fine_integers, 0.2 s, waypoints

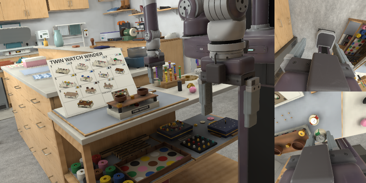R 45 -475 116, 0 -1 -100, -99 12 0, 42. L 405 174 195, 0 0 -100, 0 -100 0, 94. Base. Camera 842 469 401, -56 -79 -26, -79 60 -10
4546,-47530,11574,20791,-23485,61,4228,40480,17430,19542,-31396,-1,16,9400,0,0,0

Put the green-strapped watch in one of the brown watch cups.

7951,-46342,13574,19767,-24411,15,3984,40487,17459,19537,-31417,0,15,9400,23,11,-1
